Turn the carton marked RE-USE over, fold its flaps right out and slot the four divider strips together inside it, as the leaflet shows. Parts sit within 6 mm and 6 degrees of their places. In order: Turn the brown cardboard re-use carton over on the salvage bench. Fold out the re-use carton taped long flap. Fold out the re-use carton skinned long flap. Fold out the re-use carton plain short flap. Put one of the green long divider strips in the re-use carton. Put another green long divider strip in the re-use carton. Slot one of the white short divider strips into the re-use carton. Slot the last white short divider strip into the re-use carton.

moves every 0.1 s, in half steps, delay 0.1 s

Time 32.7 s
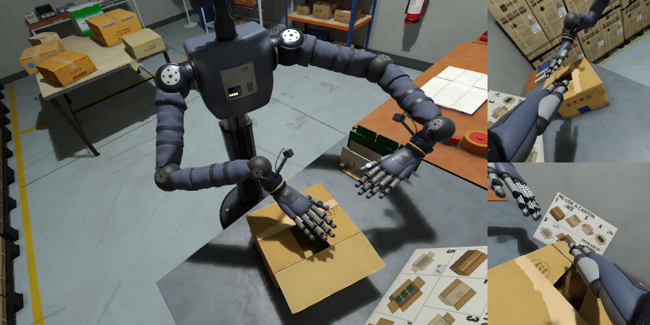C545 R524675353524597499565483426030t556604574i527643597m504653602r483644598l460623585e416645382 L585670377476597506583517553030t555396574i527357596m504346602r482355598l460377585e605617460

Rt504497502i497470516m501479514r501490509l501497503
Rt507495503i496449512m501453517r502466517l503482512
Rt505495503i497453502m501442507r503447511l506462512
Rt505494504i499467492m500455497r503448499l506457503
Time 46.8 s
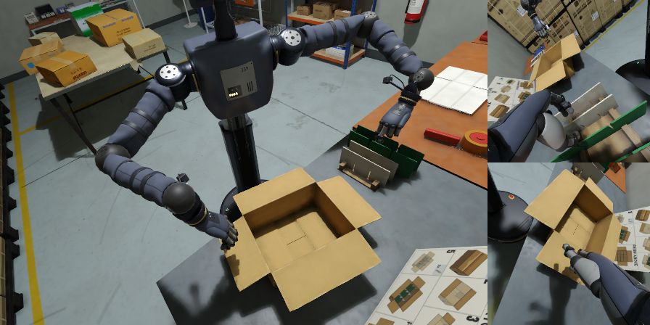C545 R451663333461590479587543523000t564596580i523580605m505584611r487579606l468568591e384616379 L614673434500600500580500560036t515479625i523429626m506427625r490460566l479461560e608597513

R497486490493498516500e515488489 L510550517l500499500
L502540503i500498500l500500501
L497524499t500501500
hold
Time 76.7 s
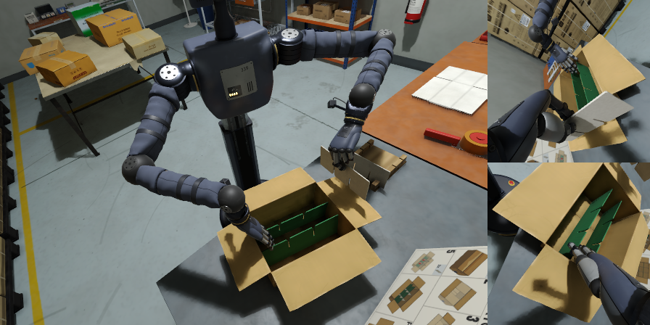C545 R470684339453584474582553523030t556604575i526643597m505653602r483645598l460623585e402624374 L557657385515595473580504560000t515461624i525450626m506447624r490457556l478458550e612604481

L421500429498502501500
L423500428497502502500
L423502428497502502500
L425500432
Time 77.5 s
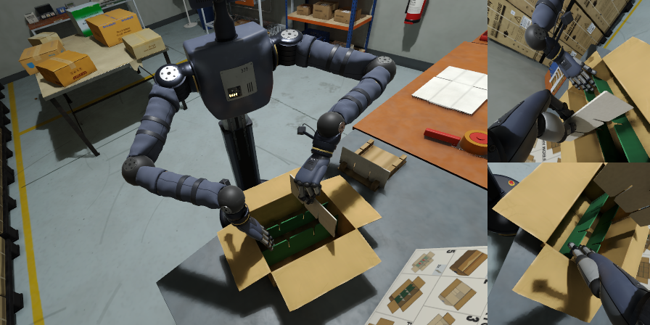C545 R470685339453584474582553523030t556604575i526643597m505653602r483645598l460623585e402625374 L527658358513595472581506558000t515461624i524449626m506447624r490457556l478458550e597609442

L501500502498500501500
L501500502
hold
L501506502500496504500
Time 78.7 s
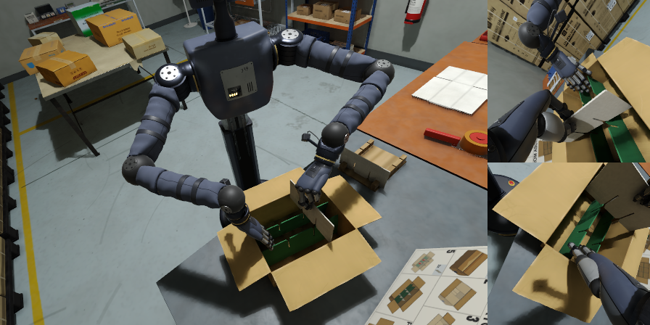C545 R470685340453584474582553523030t556604575i526643597m505653602r483645598l460623585e402625374 L527666358506596472584511553000t515461624i524449626m506447624r490457556l478458550e597612443

L501522502
L500528500500502500500
L500534500
L500542500
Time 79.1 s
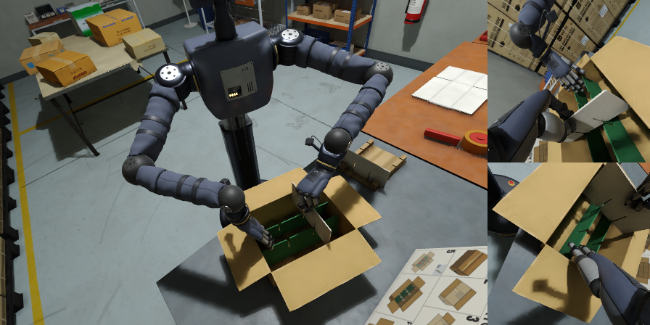C545 R470684340453584474582553523030t556604575i526643597m505653602r483645598l460623585e402625374 L527671358504596471587511548000t515461624i524449626m506447624r490457556l478458550e597615443

L500546500
L500540500
L498532501
L498528501i497512495m500505498
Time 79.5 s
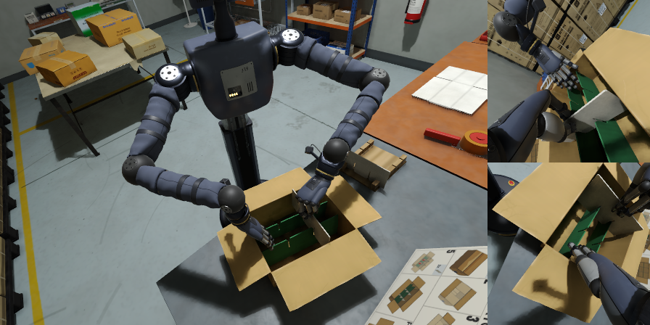C545 R470684340453584474582553523030t556604575i526643597m505653602r483645598l460623585e402625374 L527680358504596472587511548000t515461624i524449626m506447624r490457556l478458550e595619443

L500530500
L500532500
L500534500
L500532500
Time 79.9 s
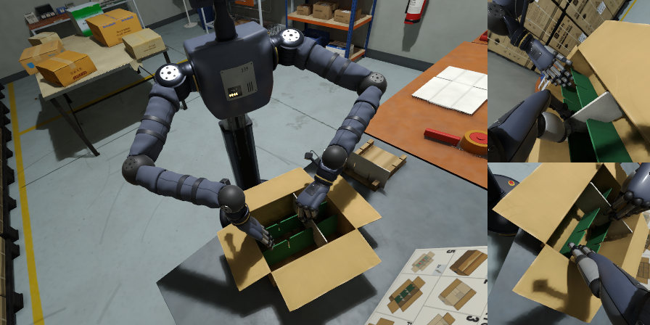C545 R470684340453584474582553523030t556604575i526643597m505653602r483645598l460623585e402625374 L527687358504596471587511548000t515461624i525450626m507446625r490457556l478458550e594623443

L500528500e495504496
L498520501e496502497
L500512500
L501508502
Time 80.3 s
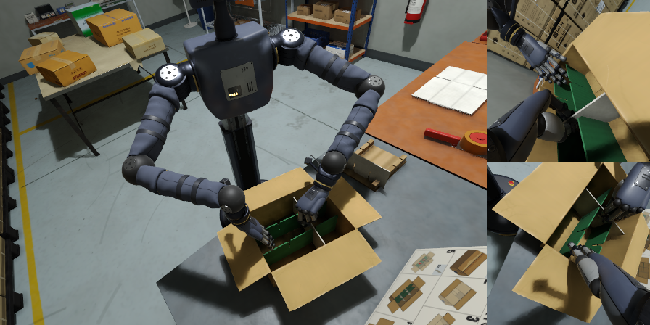C545 R470684339453584474582553523030t556604575i526643597m505653602r483645598l460623585e402624374 L527693358504596471587511548000t515461624i525450626m507446625r490457556l478458550e593625442

hold
hold
Lt505483493m499506497
L500500500500500500500
hold
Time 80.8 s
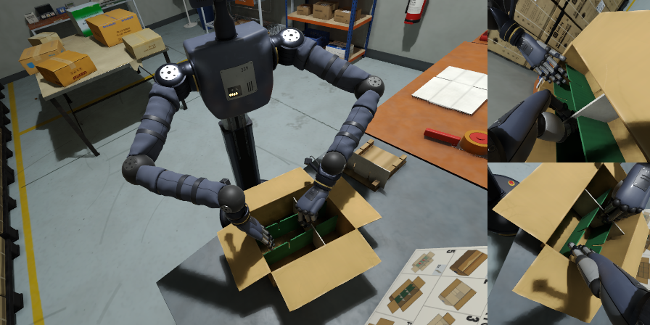C545 R470685340453584474582553523030t556604575i526643597m505653602r483645598l460623585e402624374 L527693358504596471587511548000t516461624i525450626m507446625r490457556l478458550e593625442

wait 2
Lt504486495i496510496m499505498
Lt502494498i498504498m500502499
Lt500501500i500499500m500499500
Lt500502500i500498500m500498500
Lt500503500i500497500m500497500
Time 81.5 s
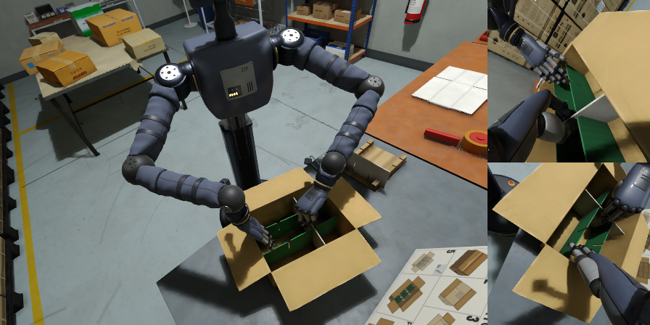C545 R470684340453584474582553523030t556604575i526643597m505653602r483645598l460623585e402624374 L527693358504596471587511548000t515462624i525449626m507446625r490457556l478458550e593625442

Lt500504500i500495500m500496500
Lt500510500i501486500m500490500r500502504l500501503
Lt500514500i499485500m500486500
Lt500510500i500485500r500502507l501502506
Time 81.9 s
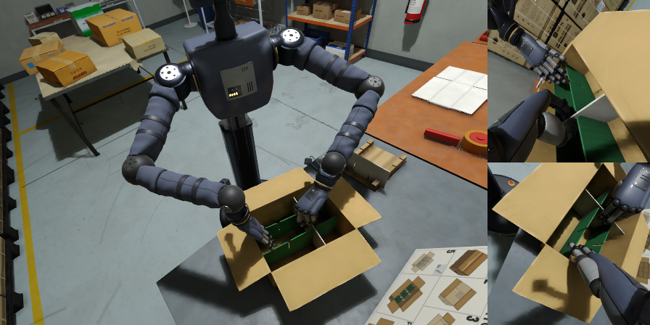C545 R470684340453584474582553523030t556604575i526643597m505653602r483645598l460623585e402624374 L527693358504596471587511548010t515467624i525443626m507441625r490457556l478458551e593625442

Lt500506500i499492500r500501505l500501503
Li499496500r500500504l501502504
Lr500500502l501501503
Lr500500502
Lr500500502l500500502
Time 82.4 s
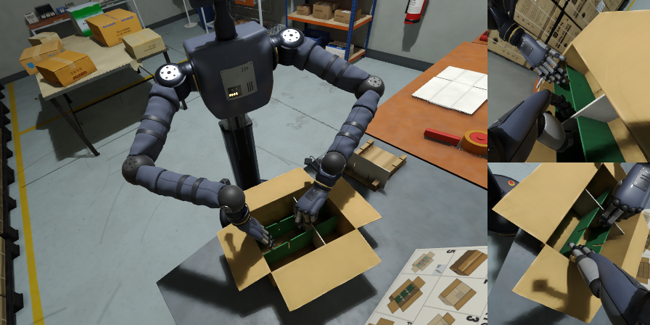C545 R470684340453584474582553523030t556604575i526643597m505653602r483645598l460623585e402624374 L527693358504596471587511548034t515478624i524429626m507429625r490459564l479461558e593625442

hold
L500492500
L500480500
R500492500 L503458501
R500484500 L501440502
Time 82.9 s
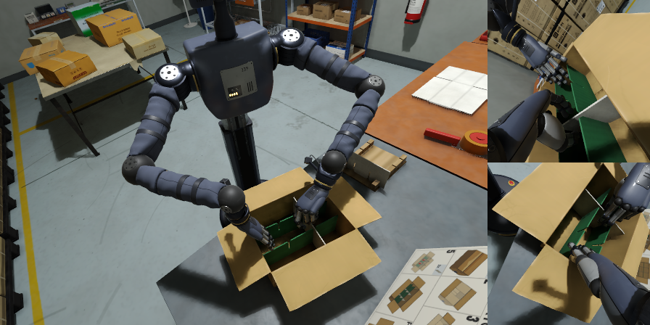C545 R470685340453584474582553523030t556604575i526643597m505653602r483645598l460623585e402624374 L527691358504596471587511548034t515478624i524429626m507429625r490459566l478461559e593624442

R500472500 L508428509502500499500
R498462501 L521424521
R498444501 L539438538502498499500
R494430501502502499500 L559460556501496497500e542466563
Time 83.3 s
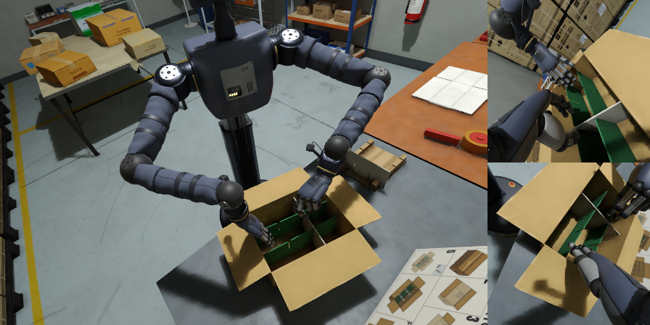C545 R470679339453584474582553523030t556604575i526643597m505653602r483645598l460623585e401622374 L529676360505596471587510548034t515478624i524429626m507429625r490459566l478461559e598617445

R469436499503510494500 L569482567501496497500e544470579
R439454497505516488500 L573500569501496497500
R411472497507522484500 L571508570503496496500
R396484494508526482500 L571508570503494496500
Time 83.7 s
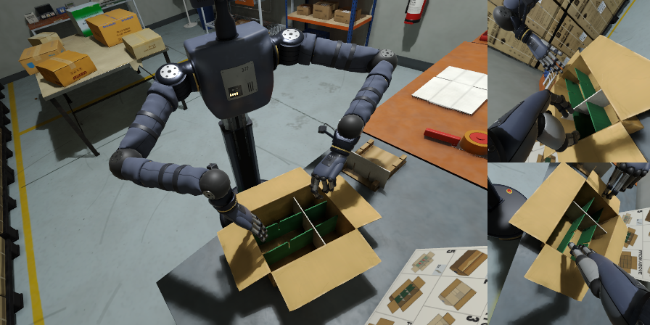C545 R466667339455586477585549520030t556604575i526643597m505653602r483645598l460623585e393617375 L542671372507596472586509551034t515478624i524429626m507429625r490459566l478461559e607611462

R391492494510526481500 L571508570503494496500
R394492495510526481500 L574508571502494495500
R396490494508526482500 L577508572502494495500
R396490494508526482500e427468562 L577510572503494496500
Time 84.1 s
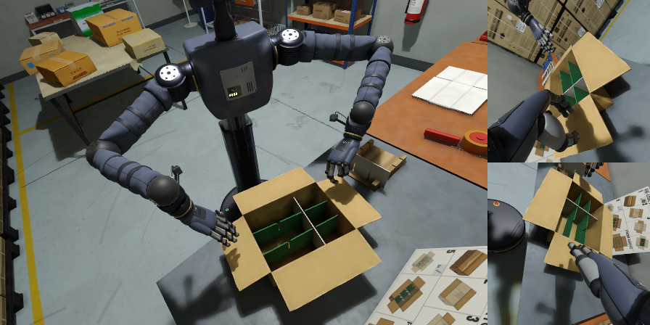C545 R440663339467594492594534503030t556604575i526643597m505653602r483645598l460623585e372614387 L561673390512595473583505555034t515478624i524429626m507429625r490459566l478461559e611608483

R411492497507522484500 L574508571503494496500
R435494498505516488500 L573508569503494496500
R467498498503510494500 L570514564503496496500
R489500497 L564522558501496497500
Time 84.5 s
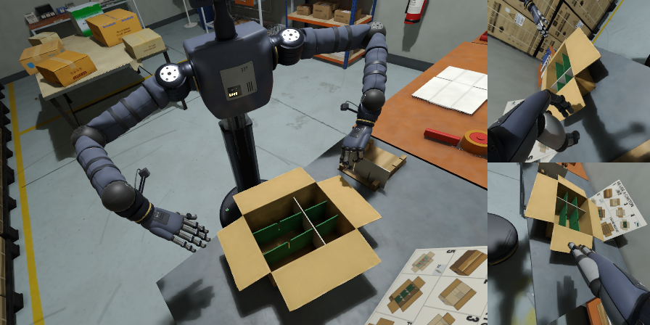C545 R423662339477597501597523490030t556604575i526643597m505653602r483645598l460623585e359609399 L576674404516595474581503558034t515478624i524429626m507429625r490459566l478461559e611602502

L558530550501496497500
R502500499500500500500 L550536545
L537532534
L525522525
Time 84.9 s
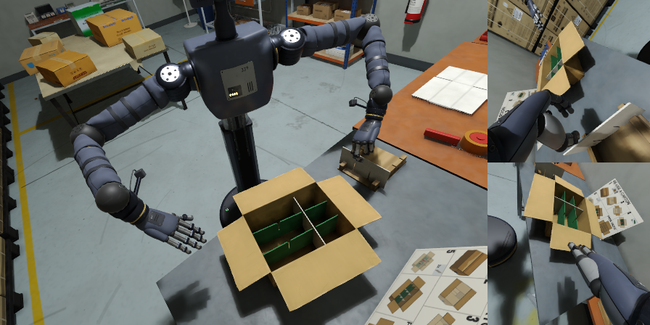C545 R420661338479598503597521487030t556604575i526643597m505653602r483645598l460623585e359608399 L591681417518595475579501561034t515478624i524429626m507429625r490459566l478461559e608598512

L513512515
L505504504501498497500
hold
L500500500500500500500
